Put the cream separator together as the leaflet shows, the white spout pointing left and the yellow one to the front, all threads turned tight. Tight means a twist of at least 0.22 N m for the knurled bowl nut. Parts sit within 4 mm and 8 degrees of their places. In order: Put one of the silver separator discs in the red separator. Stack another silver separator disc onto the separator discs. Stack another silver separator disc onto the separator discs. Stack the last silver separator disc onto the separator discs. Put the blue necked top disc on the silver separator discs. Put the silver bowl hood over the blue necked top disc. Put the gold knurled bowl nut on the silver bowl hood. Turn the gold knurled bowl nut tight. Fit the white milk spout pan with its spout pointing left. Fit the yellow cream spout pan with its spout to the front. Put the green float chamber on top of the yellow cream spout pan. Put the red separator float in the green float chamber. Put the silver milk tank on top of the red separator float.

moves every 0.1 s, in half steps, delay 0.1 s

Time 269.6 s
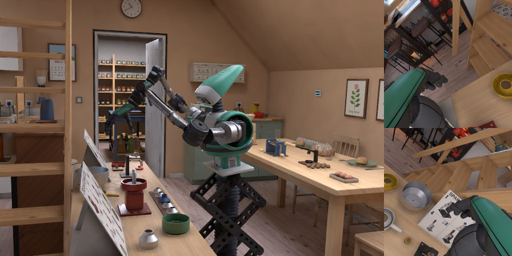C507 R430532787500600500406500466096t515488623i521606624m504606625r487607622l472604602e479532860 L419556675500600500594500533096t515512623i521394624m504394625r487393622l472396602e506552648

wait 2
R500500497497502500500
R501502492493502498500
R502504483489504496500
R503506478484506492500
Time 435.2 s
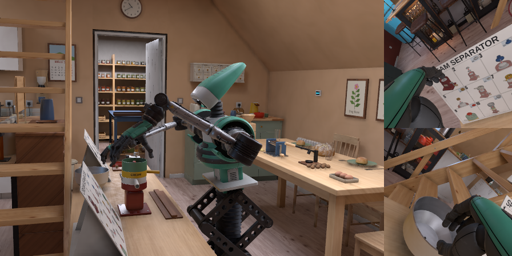C507 R392610739463593496408463492024t515528624i521566625m504567625r488567621l472569609e488558806 L450564564500600500590500544096t515523617i521384618m504383619r487383615l471386595e547553560

R500504497
R500522490i500503500
R500544484
R498556484
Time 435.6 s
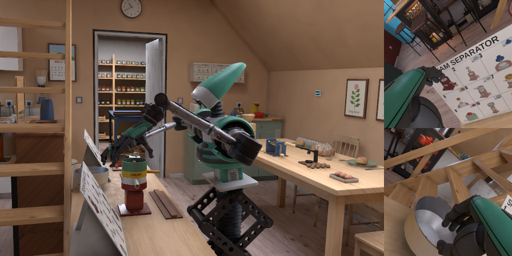C507 R392612739463593497408463492024t515528624i521566625m504567625r488567621l472569609e487558806 L450564564500600500590500544096t515523617i521384618m504383619r487383615l471386595e547553560

R495560491e473502485
R496554495
R496542498
R500526500
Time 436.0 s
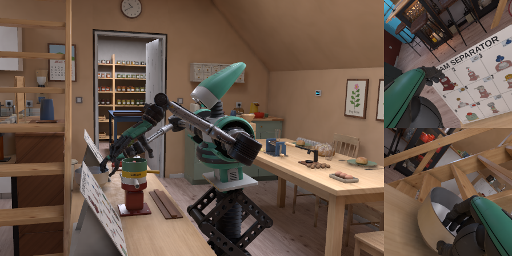C507 R391624736463593497408463492025t515527624i521567625m504567625r488567621l472569609e481559803 L450564564500600500590500544096t515523617i521384618m504383619r487383615l471386595e547553560

hold
R500498500
hold
Rt500502500i500498500m500498500r500497500l500497500
Rt500504500i500496500m500495500r500495500l500495500
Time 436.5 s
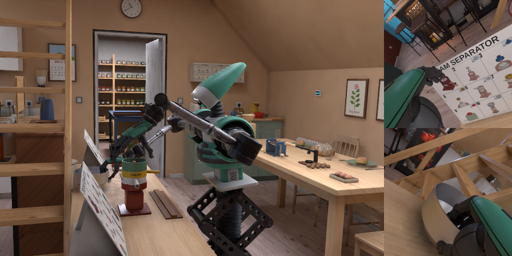C507 R391628736463593497408463492024t515527624i521567625m504567625r488567621l472569609e480560802 L450564564500600500590500544096t515523617i521384618m504383619r487383615l471386595e547553560

Ri500496500r500495500l500495500
Rt500504500i500496500m500495500r500495500l500494500
Rt500503500i500496500m500495500r500495500l500494500
Rt500503500i500495500m500495500r500495500l500494500
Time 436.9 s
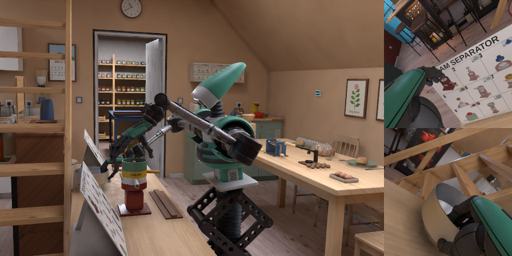C507 R391627736463593497408463492014t515532624i521562625m504561625r488561622l472562609e480560802 L450564564500600500590500544096t515523617i521384618m504383619r487383615l471386595e547553560

Rt500503500i500495500m500495500r500495500l500494500
Rt499504500i500495500m500495500r500495500l500494500
Ri500495500m500495500r500495500
Rt500504500i500500499m500495500r500496500
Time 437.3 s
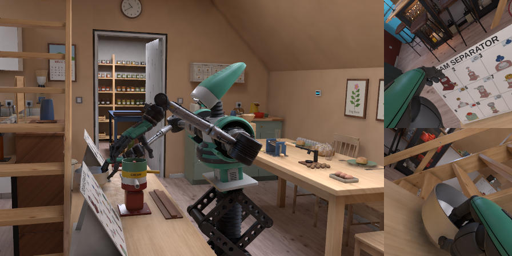C507 R391627736463593497408463492004t515536624i521557626m504554625r487554622l472554610e480560802 L450564564500600500590500544096t515523617i521384618m504383619r487383615l471386595e547553560

Rt500504500i500501500
Rt501508498i500494498m500499499r500496500l501498499
Rt503524489i499484494m500495496
Rt505538478i498476489m501490493l501497499
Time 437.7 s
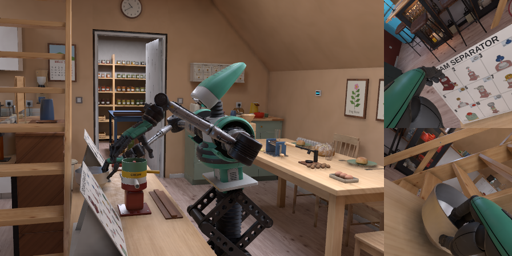C507 R391627736463593497407463492000t515538624i521555625m504551625r487550622l472553609e480560802 L450564564500600500590500544096t515523617i521384618m504383619r487383615l471386595e547553560

Rt506540474i498475487m501489493r501493497
Rt505539475i498474487m501489494r502492496
Rt504538476l500497499
Ri498473486
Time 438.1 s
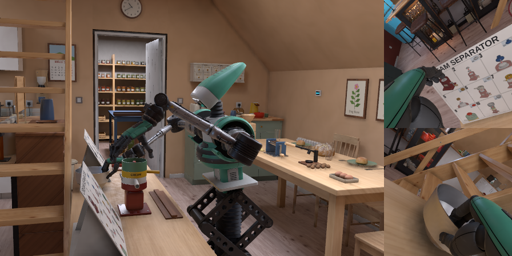C507 R391628736463593497407463492000t517542623i521555626m505550624r488548622l473552609e480560802 L450564564500600500590500544096t515523617i521384618m504383619r487383615l471386595e547553560

Rr501495497
R500494500
R503474500
R506448501500498500500
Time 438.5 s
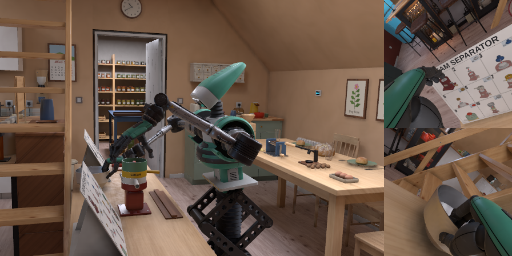C507 R391627736463593497407463492000t517541623i521555626m505549624r488547621l472550609e480560802 L450564564500600500590500544096t515523617i521384618m504383619r487383615l471386595e547553560

R516420500500494500500
R527398499501492502500
R534390498501490502500
R536390494501486502500
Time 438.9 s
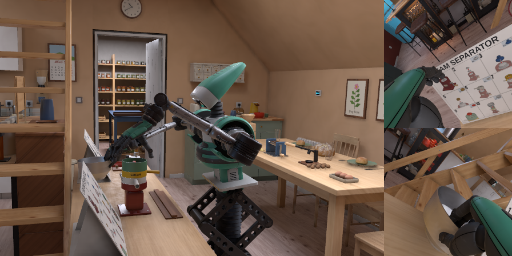C507 R395609736463593495408463488000t518541623i521555626m505549624r488547621l472550608e487558806 L450564564500600500590500544096t515523617i521384618m504383619r487383615l471386595e547553560

R538392490501484502500t502538476i498472485m500491495r500497498
R540394486498482501500
R542396482498480501500
R544396478501476502500
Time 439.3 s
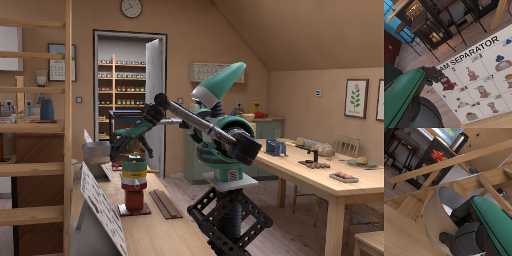C507 R403587734464593490410463477000t517541623i521555626m504549624r488547621l472550608e496557810 L450564564500600500590500544096t515523617i521384618m504383619r487383615l471386595e547553560

R549400472501472502500
R553404463500470503500
R555412454500466503500t501538476r501496498l501499500
R559420446500460500500
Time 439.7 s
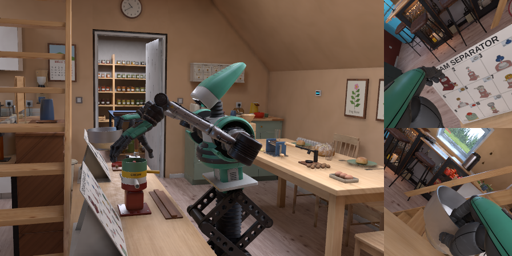C507 R414566727466593484417462459000t517541623i521555626m504549624r488547621l472550609e499556810 L450564564500600500590500544096t515523617i521384618m504383619r487383615l471386595e547553560

R562434436500452500500
R563450425500448503500
R561470416498444504500
R561486409497440502500
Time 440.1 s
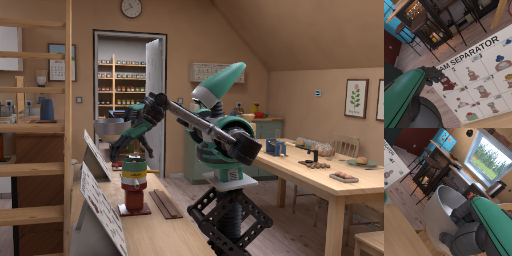C507 R427554712473593474437462432000t517541623i520555626m504549624r488547621l473550609e495553809 L450564564500600500590500544096t515523617i521384618m504383619r487383615l471386595e547553560

R557506407498436501500t500537477l500499500e457478481 Le499500498
R552522408498436501500e453478473
R544532414497436502500e447482468 Le503496498
R536538423497438502500e440490463
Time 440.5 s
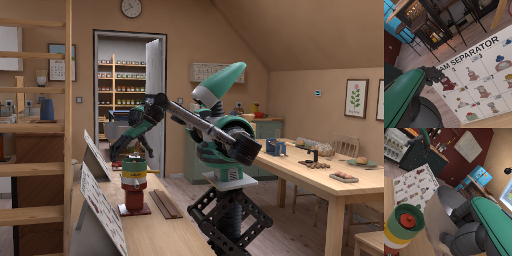C507 R440557693487592464474462411000t517541623i520555626m504549624r488547621l472551609e486548805 L450564564500600500590500544096t515523617i521384618m504383619r487383615l471386595e547553560

R521530443498446501500i498471485m501492496l500498499e446490464
R511522466498458501500
R506510485497476500500
R502502496
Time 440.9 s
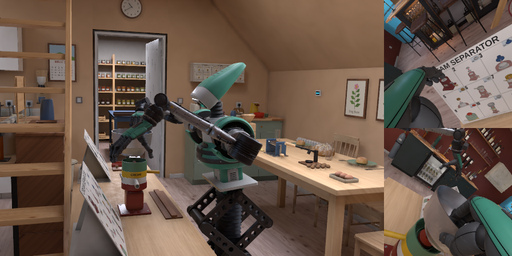C507 R445562682500592461508461408000t517541623i521555626m504549624r488547621l472550609e475546798 L450564564500600500590500544096t515523617i521384618m504383619r487383615l471386595e547553560

hold
hold
R506508498t499537477i498471484
R510514497499500498500
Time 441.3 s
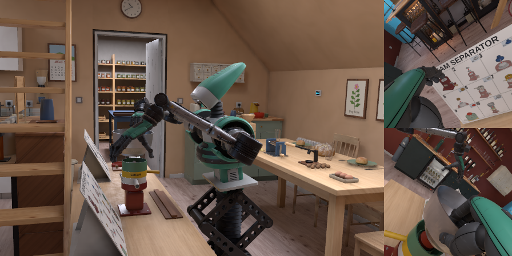C507 R445563682501592460509461409000t517541623i521555626m504549624r488547621l472550609e474547797 L450564564500600500590500544096t515523617i521384618m504383619r487383615l471386595e547553560

R510516497
R510514497499500498500
R508508497
hold
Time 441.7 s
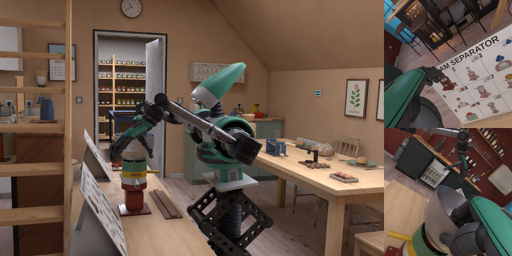C507 R447566681503592461508461408000t516541623i520555626m504549624r488547621l472550609e474548797 L450564564500600500590500544096t515523617i521384618m504383619r487383615l471386595e547553560

R500498500
hold
hold
Rt498537477r501497499l501498500
R501500502
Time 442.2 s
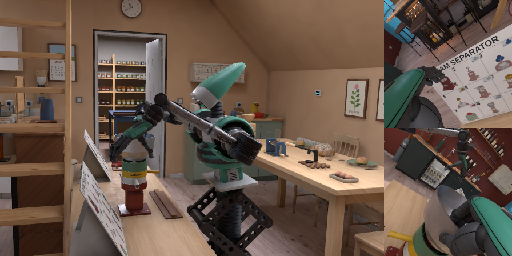C507 R447566681503592461508460408000t516541623i520555626m504549624r488547621l472550609e474548797 L450564564500600500590500544096t515523617i521384618m504383619r487383615l471386595e547553560

R501504502498500501500
R501510502t498537477i498471483r501496498l501497499
R500512500
R500512500
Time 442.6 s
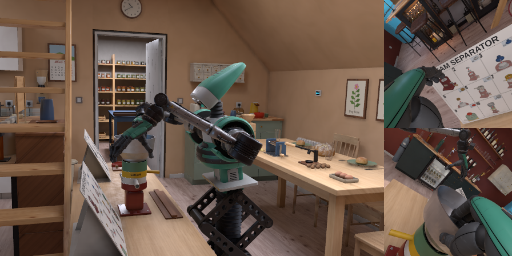C507 R447568681502592460508460409000t516541623i521554626m504549624r488547621l472550610e474548798 L450564564500600500590500544096t515523617i521384618m504383619r487383615l471386595e547553560

R498510501
R498508501498500501500
hold
hold
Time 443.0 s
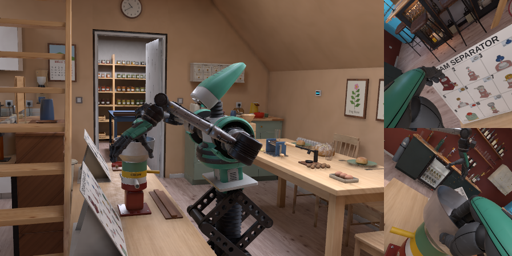C507 R447570681502592460508460409000t516541623i521554626m504549624r488547621l472550610e474549798 L450564564500600500590500544096t515523617i521384618m504383619r487383615l471386595e547553560

hold
R501498502500500500500t497521491i499484494m501497499r500498499l501499499
R501496502t500501500i500499500m500499500r500499500l501500500
R500494500t500499500i500501500m500501500r500501500l500501500
R502492499t500499499i500501499m500502499r500502500l499502500
R501478502t499499499i500502499m500502499r500503500l500502500
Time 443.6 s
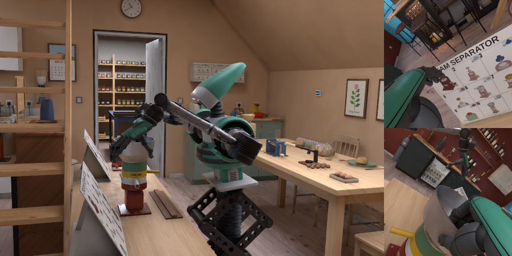C507 R447570681502592460508460409000t517538624i521556626m504550625r488548621l472551610e474549798 L450564564500600500590500544096t515523617i521384618m504383619r487383615l471386595e547553560

R502458503t499499500i500502500m500503500r500503500l500503500
R501438504t499492500i500508500m500511501r500512500l500512500
R501428504t499486501i500512500m500515501r500515500l499515500e498476494
R501438504t499489501m500514501l500515500
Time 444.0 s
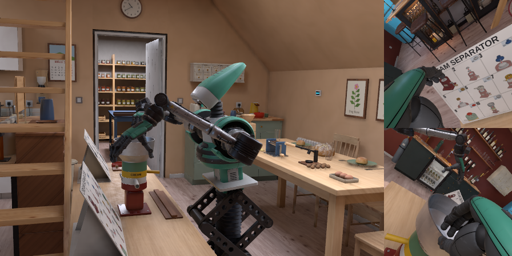C507 R447560682502592460508460409012t516533624i521562626m504558625r488556621l472559610e474547797 L450564564500600500590500544096t515523617i521384618m504383619r487383615l471386595e547553560

R501454504i500505500r500511500
R501476502499500498500m500504500l501505500
hold
hold
